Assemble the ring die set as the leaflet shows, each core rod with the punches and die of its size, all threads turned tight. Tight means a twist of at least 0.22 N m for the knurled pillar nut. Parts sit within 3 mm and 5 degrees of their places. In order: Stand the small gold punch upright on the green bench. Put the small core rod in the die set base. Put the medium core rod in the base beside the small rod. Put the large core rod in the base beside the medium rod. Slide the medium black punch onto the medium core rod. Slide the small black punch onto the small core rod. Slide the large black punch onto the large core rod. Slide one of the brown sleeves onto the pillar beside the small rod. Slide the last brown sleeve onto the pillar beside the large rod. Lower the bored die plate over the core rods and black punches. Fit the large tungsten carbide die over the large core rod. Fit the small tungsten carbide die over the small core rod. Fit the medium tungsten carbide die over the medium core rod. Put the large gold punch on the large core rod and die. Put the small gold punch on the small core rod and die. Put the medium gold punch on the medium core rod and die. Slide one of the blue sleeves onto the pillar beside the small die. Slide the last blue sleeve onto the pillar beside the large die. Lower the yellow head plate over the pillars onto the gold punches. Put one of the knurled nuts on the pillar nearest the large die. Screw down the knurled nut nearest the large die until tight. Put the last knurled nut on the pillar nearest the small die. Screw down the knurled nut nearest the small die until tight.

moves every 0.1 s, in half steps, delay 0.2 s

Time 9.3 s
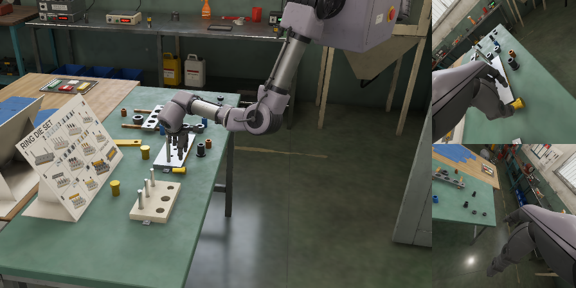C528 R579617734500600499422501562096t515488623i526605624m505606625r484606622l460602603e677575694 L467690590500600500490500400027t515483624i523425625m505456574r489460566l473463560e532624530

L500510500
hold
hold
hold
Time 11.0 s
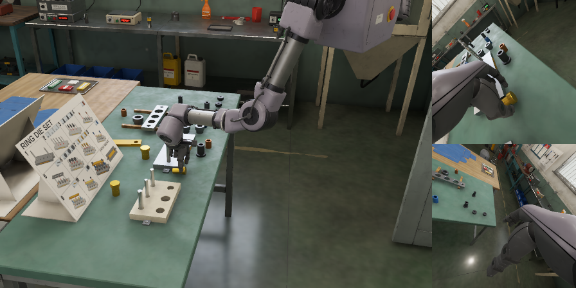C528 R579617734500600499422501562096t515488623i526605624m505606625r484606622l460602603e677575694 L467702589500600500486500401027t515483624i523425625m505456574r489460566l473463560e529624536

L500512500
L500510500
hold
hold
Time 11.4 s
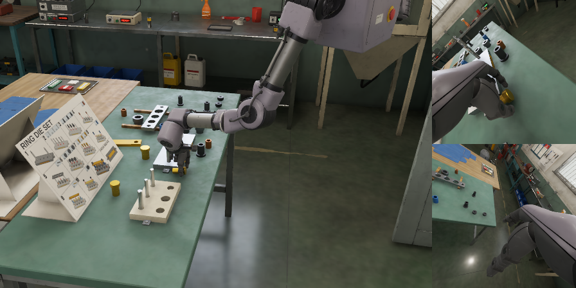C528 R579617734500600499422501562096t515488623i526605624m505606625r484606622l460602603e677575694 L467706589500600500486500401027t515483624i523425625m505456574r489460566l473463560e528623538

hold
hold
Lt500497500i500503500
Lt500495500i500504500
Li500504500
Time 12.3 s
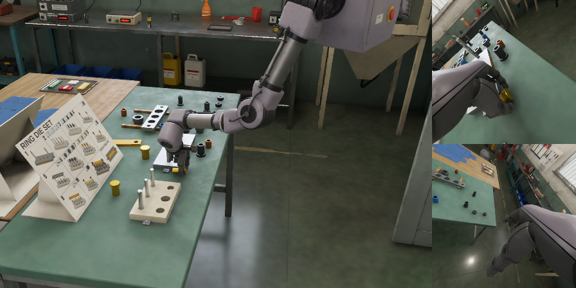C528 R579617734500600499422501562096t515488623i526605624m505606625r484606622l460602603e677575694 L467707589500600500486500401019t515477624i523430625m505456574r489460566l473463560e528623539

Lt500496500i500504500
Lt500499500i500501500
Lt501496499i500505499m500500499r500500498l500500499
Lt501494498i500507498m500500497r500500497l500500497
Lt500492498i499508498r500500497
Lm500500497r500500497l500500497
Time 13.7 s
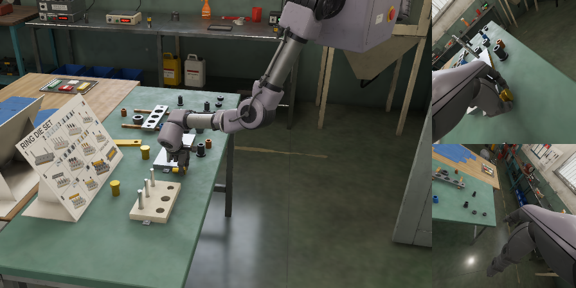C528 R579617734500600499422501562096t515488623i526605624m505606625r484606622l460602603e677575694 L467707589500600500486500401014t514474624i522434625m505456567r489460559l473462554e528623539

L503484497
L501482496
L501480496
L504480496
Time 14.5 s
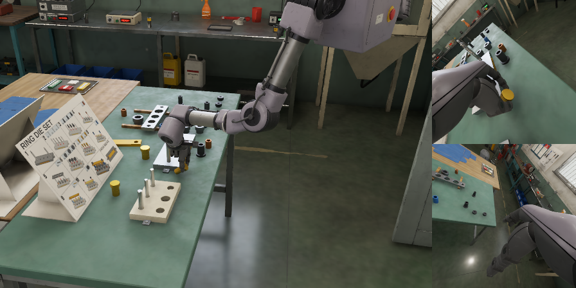C528 R579617734500600499422501562096t515488623i526605624m505606625r484606622l460602603e677575694 L468701588500600500486500401014t515474624i522434625m505455565r488458557l472461552e530624534

L510482487
L510482487
L509486492
L504492496
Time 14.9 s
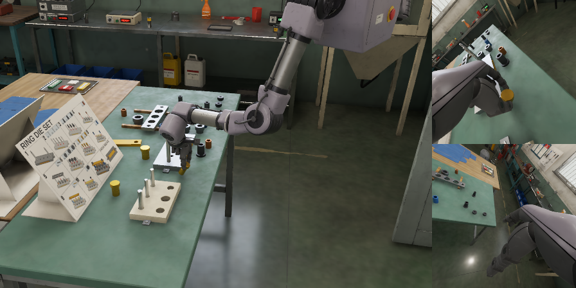C528 R579617734500600499422501562096t515488623i526605624m505606625r484606622l460602603e677575694 L470698586500600500486500401014t515474624i522434625m505455565r488458557l472461552e533624530

hold
hold
hold
hold
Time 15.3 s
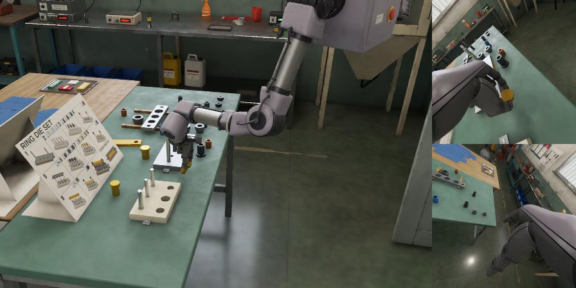C528 R579617734500600499422501562096t515488623i526605624m505606625r484606622l460602603e677575694 L471696585500600500486500401014t515474624i522434625m505455565r488458557l472461552e534624527

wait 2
L497502500499498487500
L494504500496498473500
L490504501495500469500
L493504501494500467500
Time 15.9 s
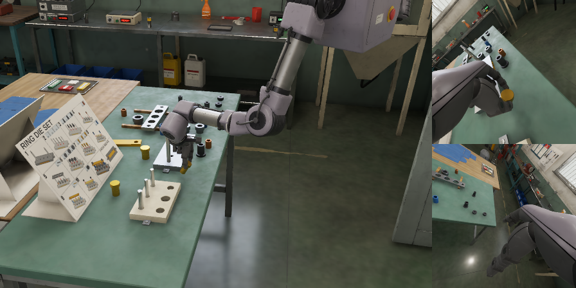C528 R580617734500600499422501562096t515488623i526605624m505606625r484606622l460602603e677575694 L472696585503600500486500401014t515474624i522434625m505455565r488458557l472461552e532624528

L496504501495500466500
L493504501495500466500
L492504500494500467500
L493504501495500472500
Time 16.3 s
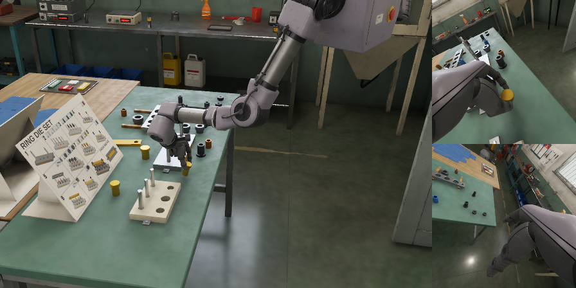C528 R579617734500600499422501562096t515488623i526605624m505606625r484606622l460602603e677575694 L471697585527596496487500401014t515474624i522434625m505455565r488458557l472461552e521620537

L499506501498500480500
L499508501
L501510499
L500508500
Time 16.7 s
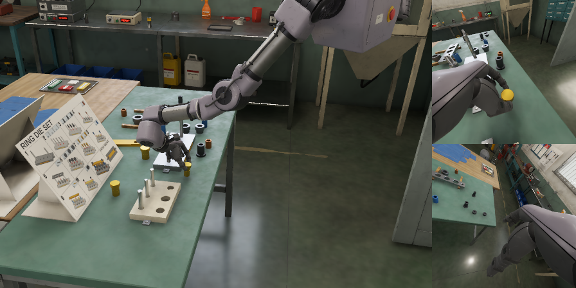C528 R579617734500600499422501562096t515488623i526605624m505606625r484606622l460602603e677575694 L470698585545589494487500401014t515474624i522434625m505455565r488458557l472461552e508613549

hold
hold
hold
L501502499t501495499i500505499
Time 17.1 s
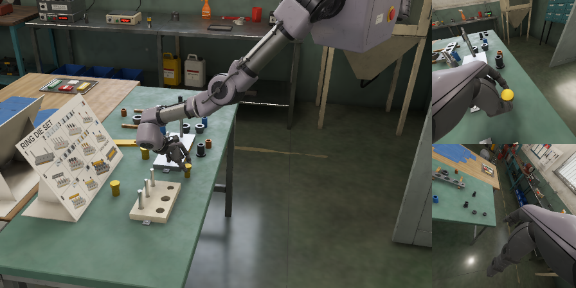C528 R579617734500600499422501562096t515488623i526605624m505606625r484606622l460602603e677575694 L471699585546589493486500401014t515474624i522434625m505455565r488458557l472461552e505610551

Lt500498500i500502500
Lt500501500i500499500
hold
Lt500501500i500499500
Lt500501500i500499500
Lt500503500i500497500
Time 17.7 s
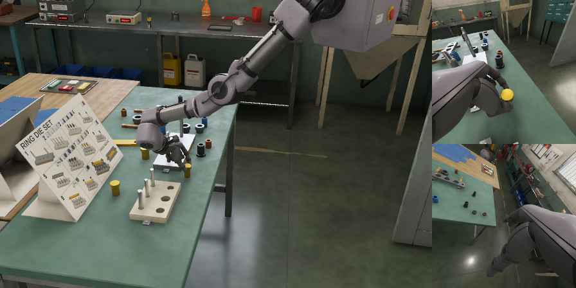C528 R579617734500600499422501562096t515488623i526605624m505606625r484606622l460602603e677575694 L471700585546589493486499401016t515475624i522433626m505455565r488458557l472461552e505611551

Lt500507500i500494500m500501503r500501503l500501502
Lt500509500i501491500m500501505r500501505l500501504
Lm500500506r500501506l500501505
Lm500500506r500501505l500501505
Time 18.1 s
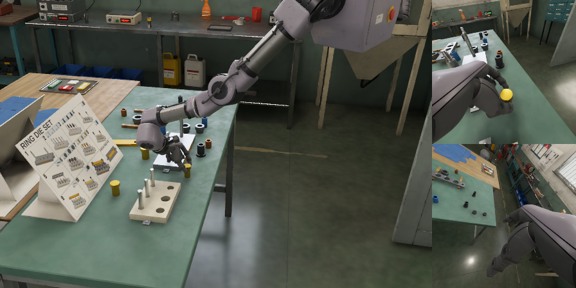C528 R579617734500600499422501562096t515488623i526605624m505606625r484606622l460602603e677575694 L471700585546589493487499401020t515478624i523429626m505456565r488458558l473461552e506611551

Lr500501504
hold
L500498500m500500501l500500501
L499494501m500500501
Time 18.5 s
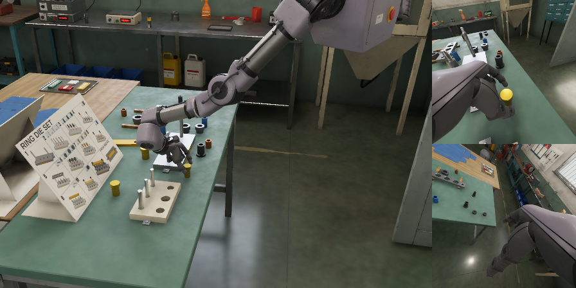C528 R579617734500600499422501562096t515488623i526605624m505606625r484606622l460602603e677575694 L471700585546589493486499401030t514485624i523422626m505456573r489460565l473463558e506611551

L500492500
L500486500
L499472496
L493460490500500503500
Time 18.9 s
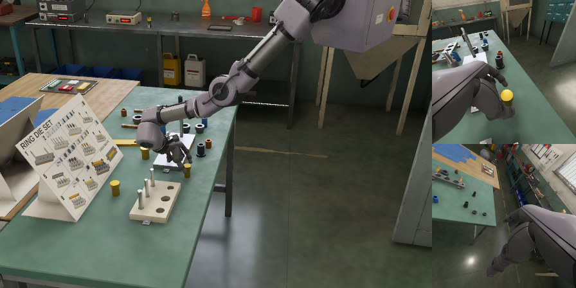C528 R579617734500600499422501562096t515488623i526605624m505606625r484606622l460602603e677575694 L471699585546589493486499401030t514485624i523422626m505456574r489460566l473463559e507612550

L479454470501494510500
L471456456503492514500
L478470463503494511500
hold
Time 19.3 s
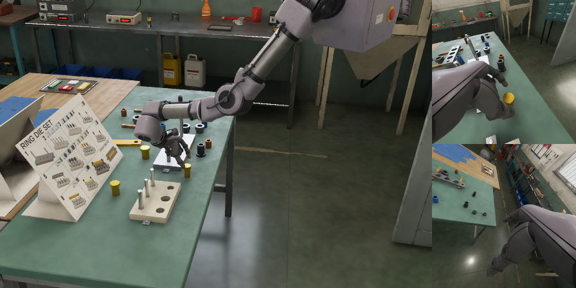C528 R579617734500600499422501562096t515488623i526605624m505606625r484606622l460602603e677575694 L469693584544590493487499401030t514485624i523422626m505456574r489460566l473463559e512615541

L500500500
L500500500500500500500
hold
hold
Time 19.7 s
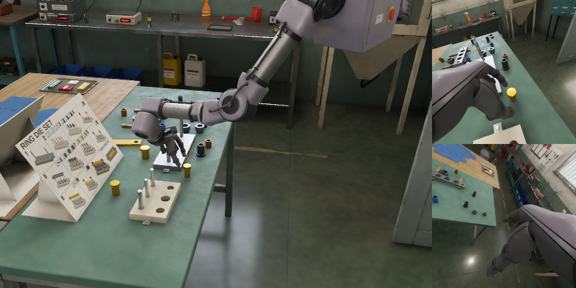C528 R579617734500600499422501562096t515488623i526605624m505606625r484606622l460602603e677575694 L466688578538592496490500400030t514485624i523422626m505456574r489460566l473463559e513616533

hold
Lt500503501i500496501m500500504
Lt500511501i501487501m500496522
Lt501520500i502481501m500474543
Lt501522498i502478498m500448544
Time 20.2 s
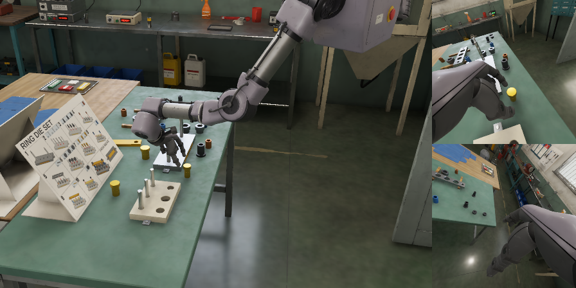C528 R579617734500600499422501562096t515488623i526605624m505606625r484606622l460602603e677575694 L466688578538592496490500400032t514486625i523421626m505456575r489460566l473463559e513616533

Lt501517497m500445526
Lt500509498i501493498m500462507
Lm500483500
hold
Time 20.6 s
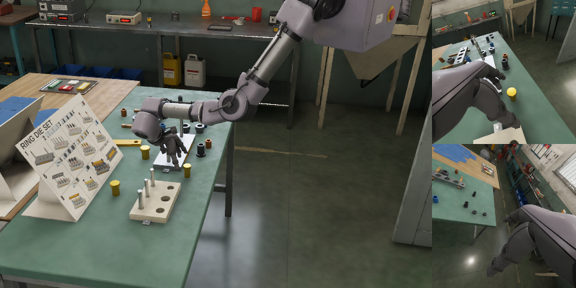C528 R579617734500600499422501562096t515488623i526605624m505606625r484606622l460602603e677575694 L466688578538592496490500400090t515509624i526397625m505410625r489460566l473463559e513616533

hold
L489480486500496506500t500493502i500502501m500502500
L478460468501494513500t500490502i500505501m500506500
L462454440501490521500t500488501i499508501m500509500
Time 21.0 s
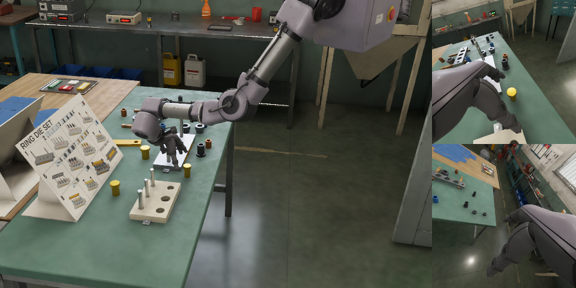C528 R579617734500600499422501562096t515488623i526605624m505606625r484606622l460602603e677575694 L466688578538592496490500400096t515513623i526395625m505394625r489460566l473463559e513616533

L451462423502486526500t500488500i499509500m500510500
L441472413501484530500t500490500i499510500m500510500
L437484408501484530500t500491500i499510500m500511500
L442496417501486527500t500490500i499510500m500511500
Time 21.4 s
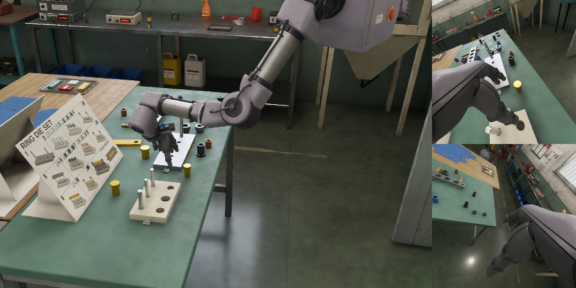C528 R579617734500600499422501562096t515488623i526605624m505606625r484606622l460602603e677575694 L458680568526597499497499400081t515499625i525404626m505403625r489460566l473463559e515613517

L448504423500486525500t500489500i499510500m500511500
L460512441500490520500t500489500i499510500m500511500
L474520461498494513500t500491500i499511500m500511500
L485514481t500492500i499511500m500511500
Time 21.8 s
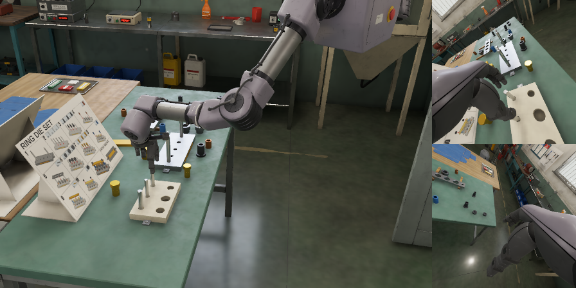C528 R579617734500600499422501562096t515488623i526605624m505606625r484606622l460602603e677575694 L446678552508600500507500400058t515489625i524415626m505415625r489460566l473463559e514605503

L495506491500498503500t500493499i500505499m500504499r500500499l500500499
L499500499t500501500i500502500m500501500r500500501l500500501
Lt499500500i500501500m500502500l500500501
Lt500494498i500504499m500504499r500499500l500499500
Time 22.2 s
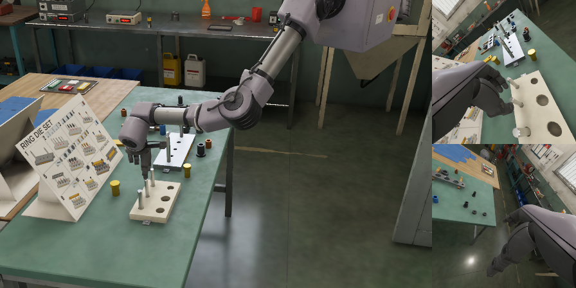C528 R579617734500600499422501562096t515488623i526605624m505606625r484606622l460602603e677575694 L441681545500600500511500401032t515476625i523429626m505429625r489460566l473462559e514604502

Lt501481495i499510497m500509497r500500497l500500497
Lt500498500i500501500m500501500r500500499l500500499
Lt500506502i500497501m500498501r500500501l500500501
L500504500t499508503i500496502m500498502
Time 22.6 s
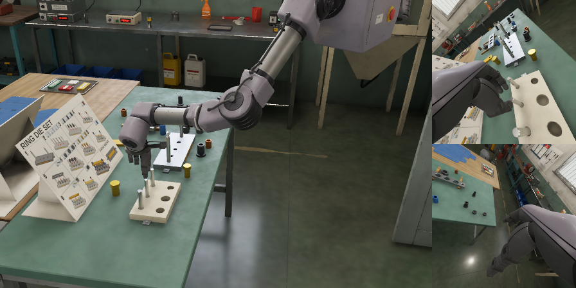C528 R579617734500600499422501562096t515488623i526605624m505606625r484606622l460602603e677575694 L441681545500600500511500401021t515469623i522434624m505433624r489460565l473462559e514604502

L500524500t500499501i500503501m500503501r500500501l500500501
L500544500t500495500
L501546501t500494500i499506500m500505500
L501534501t500495500i499507500m500505500
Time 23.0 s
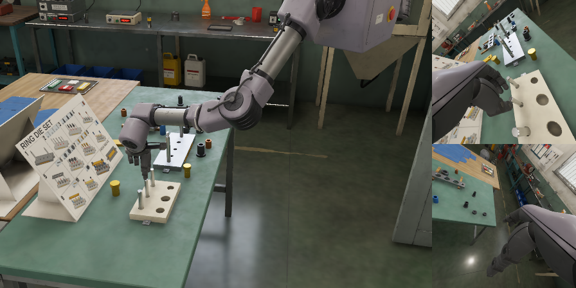C528 R579617734500600499422501562096t515488623i526605624m505606625r484606622l460602603e677575694 L441683544500600500511500401025t515473625i522432626m505433625r489460566l473462560e514605503

L500516500t500495500i499507500m500505500
L499506499t500495500i499507500m500505500
Lt500495500i499507499m500506500
Lt500495500i499507499m500506500
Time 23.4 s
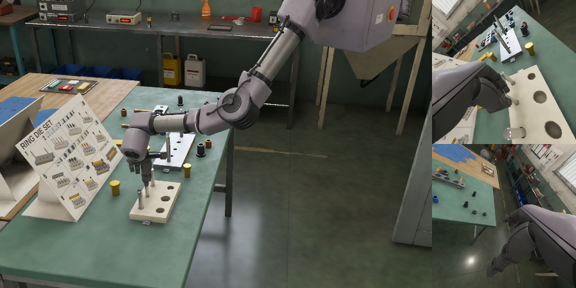C528 R579617734500600499422501562096t515488623i526605624m505606625r484606622l460602603e677575694 L441690545500600500511500401011t515466625i522441626m505439626r489460566l473462560e513607509

Lt500496499i500503499m500502499
L501500499t501489496i500505498m500503497r500500498l500500498
Lt502482493i499507497m500506496r500500497
Lt502482493i499509497m500508496r500500497l500500497
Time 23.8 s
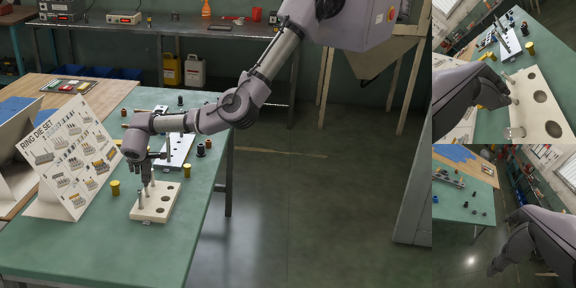C528 R579617734500600499422501562096t515488623i526605624m505606625r484606622l460602603e677575694 L441690545500600500511500401005t515464625i521446626m505443626r489460566l473462560e513607509

L500494500i499510497m500509496r500500497
L500486500m500510496r500500497l500500498
L500468500r500500497l500500498
L503454503i499508497r500500497l500500498
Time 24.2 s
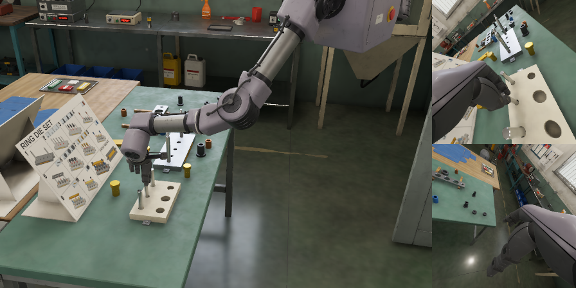C528 R579617734500600499422501562096t515488623i526605624m505606625r484606622l460602603e677575694 L441690545500600500511500401002t515461624i521446626m505442625r489460563l473462557e513607508

L527454516500496500500
L556458535500492500500r500499497l500499498
L568462559503486500500
L559462576503482500500
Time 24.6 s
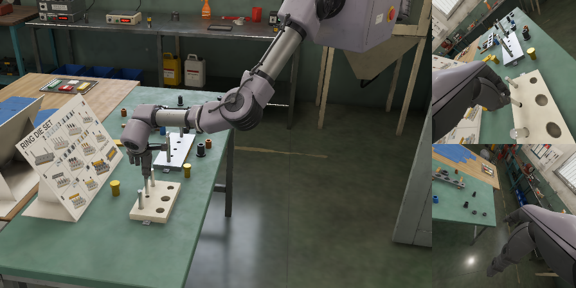C528 R579617734500600499422501562096t515488623i526605624m505606625r484606622l460602603e677575694 L443682546500600500512500401001t515462624i521448626m505443626r489460559l473462554e516605501

L545462590503480500500r500499499l500499498
L538464594503480500500
L532470597503480500500
L528474598501480501500
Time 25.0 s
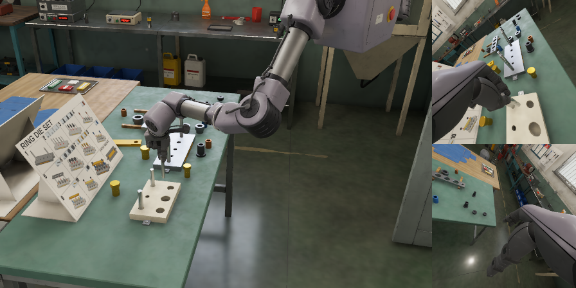C528 R579617734500600499422501562096t515488623i526605624m505606625r484606622l460602603e677575694 L455674560500600501524501403001t515462624i521448626m505443626r488459557l473461553e526607495

L523478602500482500500
L518482602500482500500
L511490606503480500500
L504502605501480501500
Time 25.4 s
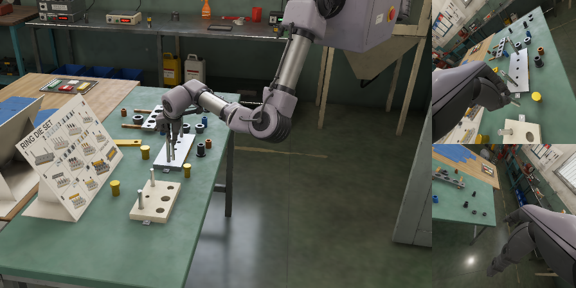C528 R579617734500600499422501562096t515488623i526605624m505606625r484606622l460602603e677575694 L461668580499600501537502407001t515462624i521448626m505443626r488458556l472461551e535619510

L494520600501482501500
L484534596501482501500
L476550570500484500500
L469558546499486501500
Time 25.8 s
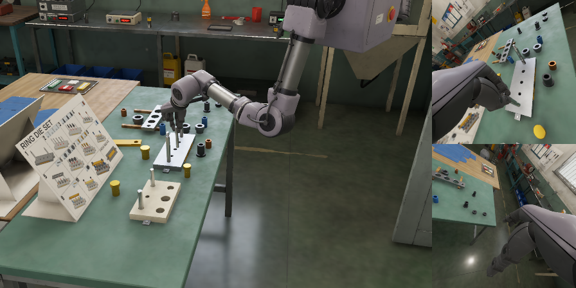C528 R579617734500600499422501562096t515488623i526605624m505606625r484606622l460602603e677575694 L462669602499600503550503413001t515462624i521448626m505443626r488458556l472461551e542627538

L470556523500490503500
L476544509500494503500
L486528500
hold
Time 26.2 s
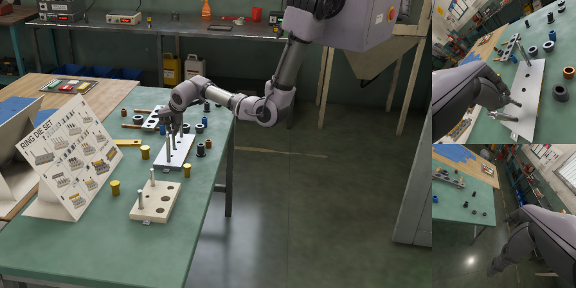C528 R579617734500600499422501562096t515488623i526605624m505606625r484606622l460602603e677575694 L457679613499600503558503419001t515462624i521448626m505443626r488458556l472461551e540627552

hold
hold
L499500499
hold
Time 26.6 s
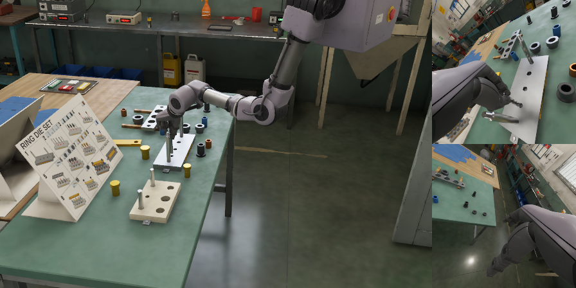C528 R579617734500600499422501562096t515488623i526605624m505606625r484606622l460602603e677575694 L455683613498600503559503419001t515462624i521448626m505443626r488458556l472461551e539626553

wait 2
L503508500503500503500
L506516500506500506500
L506518500t503484494i499507497m500510495r500499499l500499499
L500514500
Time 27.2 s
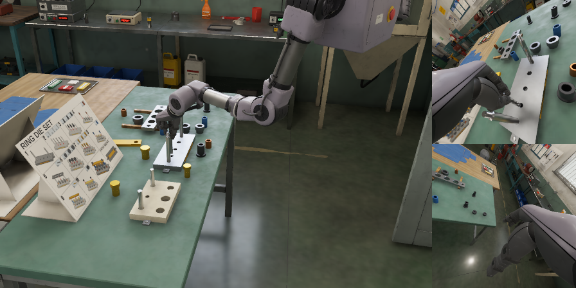C528 R579617734500600499422501562096t515488623i526605624m505606625r484606622l460602603e677575694 L455683613497600503559504419001t515462624i521448626m505443626r488458556l472461551e539626553

L496512501
L500514500
L500518500
L500520500
